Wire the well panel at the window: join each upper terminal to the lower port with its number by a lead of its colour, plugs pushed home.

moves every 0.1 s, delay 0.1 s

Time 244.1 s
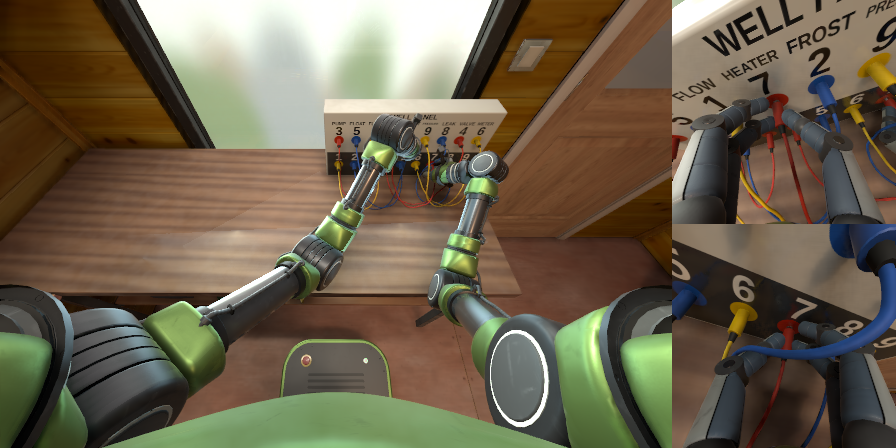C557 R586639408504555583590462521009t500493646i512524647m488514648e570639293 L545613407500556583589538475009t500506645i512476647m488485648e485619305 E500556

hold
hold
Rt500488500i500493500m500504499 L498500502t500494498m500513495
R498500501t500485499m500504498 L498500500t500499500m500501500
R499501497t500486499m500505499 L497501497t500501500i500498500m500499500
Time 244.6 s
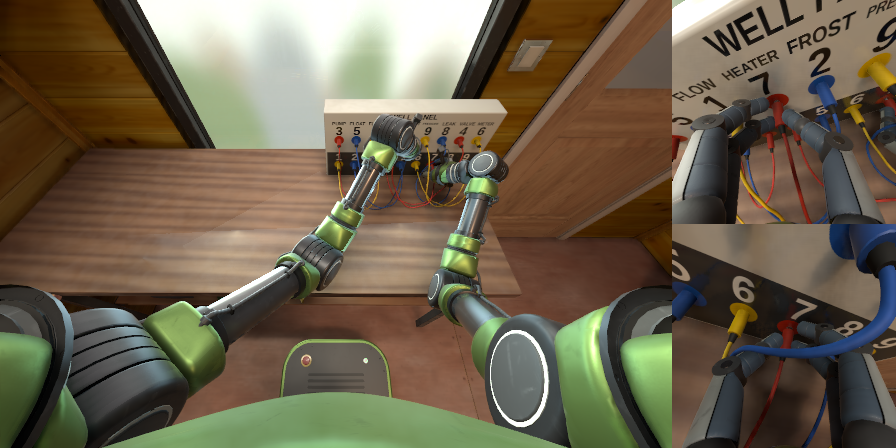C557 R586639408504555583590462521013t500488646i512521647m488514647e570639293 L545613407500556583589538475009t500507645i512476647m488485648e485619305 E500556

R500503490500498500500t500491499 L497502493501501500500t500502500i500497500m500497500
R501503486501497500500i500499500m500501501 L496503489t500503499i500496500m500497499
R501503485501496500500 L497503487i500499500
R500502489t500500501 L497502490t500502500i500502500
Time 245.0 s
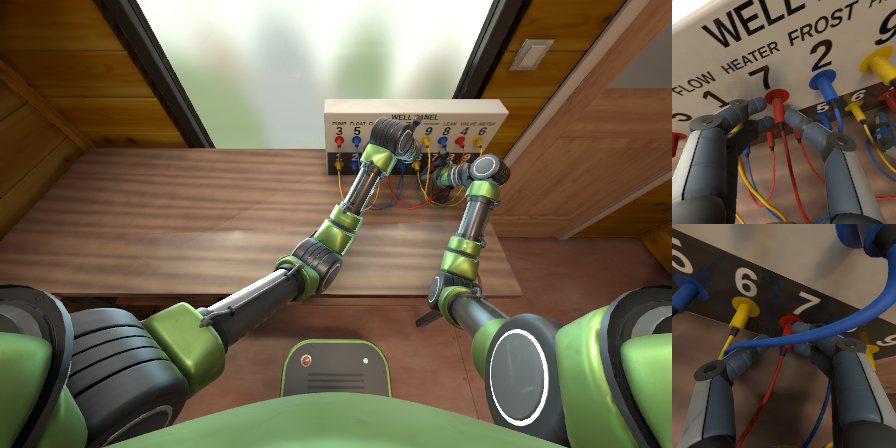C557 R586640405502555584590462522024t500476644i512517647m488518647e570640290 L544614405501555583589538474016t500510645i512472647m488482647e484620303 E500556

Rt500504501m500499500 L498501494501500500500t500503500i500505500
Rt500505501 Lt500507500i500507500m500501500
Rt500505500 Li500507500
Li500506500m500502500
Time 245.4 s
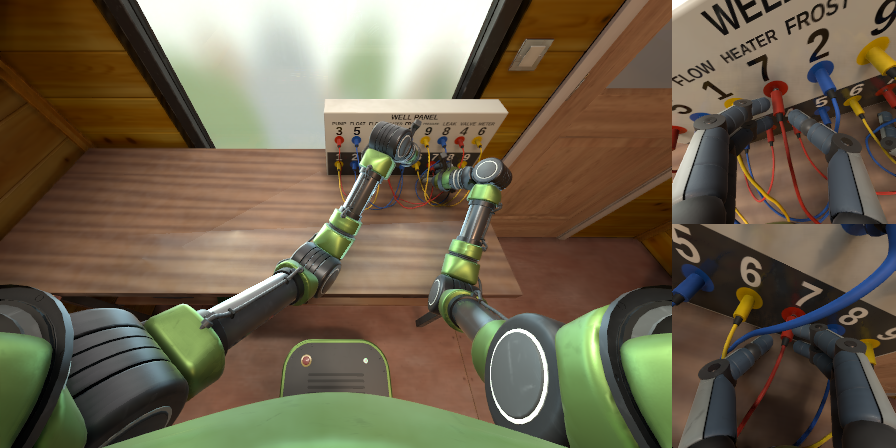C557 R586641403500554584589462524020t500480646i512517647m488517647e570641289 L544615403501554584589538475018t500515645i512478647m488481647e484622301 E500556

Li500504500
hold
hold
R497497498t500505500i500495500m500494500 L497499499t500496501i500505500m500506500
R496496497 L496499500i500505500
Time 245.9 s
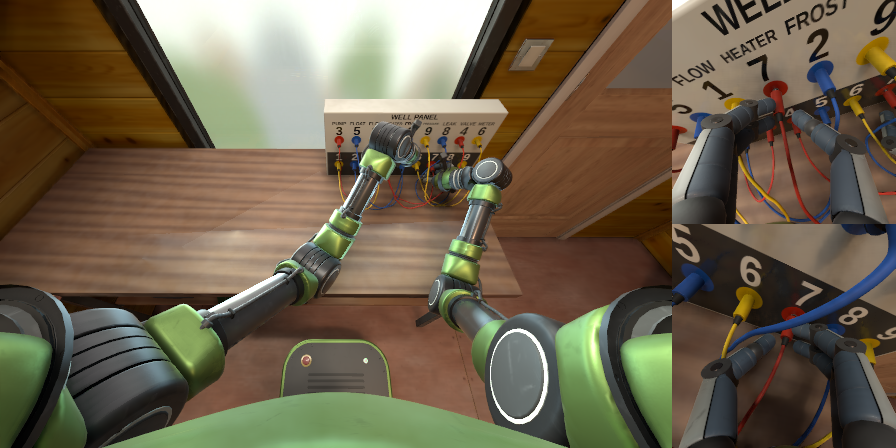C557 R586641403500554584589462524018t500482645i512517647m488517647e570641288 L544615403501554584589538475017t500517645i512483647m488483647e484622301 E500556

R496496497t500505500i500494500m500494500 Lt500495500i500505500m500506500
Rt500505500i500494500m500494500 L497499499t500494500i500506500m500506500
Rt500505500i500494500m500494500 Lt500494500i500505500m500506500
Rt500505500i500494499m500494499 Lt500494500i500506500m500506500
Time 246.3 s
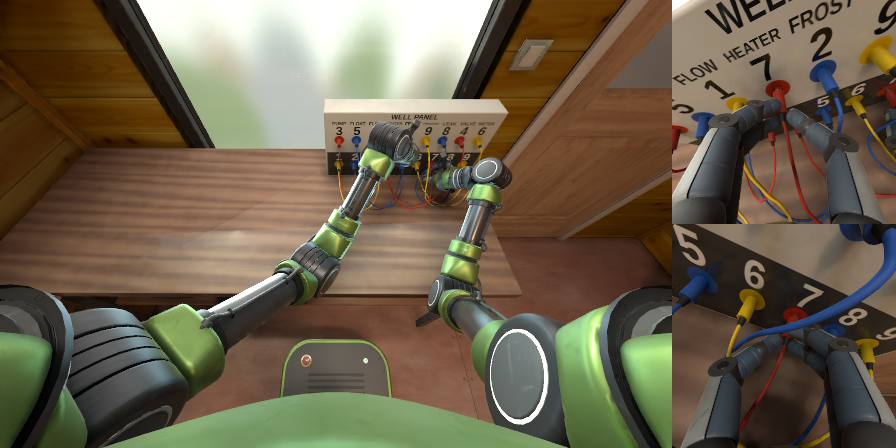C557 R585640403501554584589462524004t500489645i512510647m488510647e570641288 L543615403501554584589538475004t500511646i512489647m488490647e483623301 E500556

Rt500505500i500494499m500493499 L499499499t500497498i500503498m500504498
R500499500t500499500i500494500m500493499 L500498500t500488494i500511495m500511495
R500499501i500495500m500495499 L502497501t500480489i500517492m500516492
R501498504t500503499i500500499m500496498 L503496503t500478488i500519491m500518491
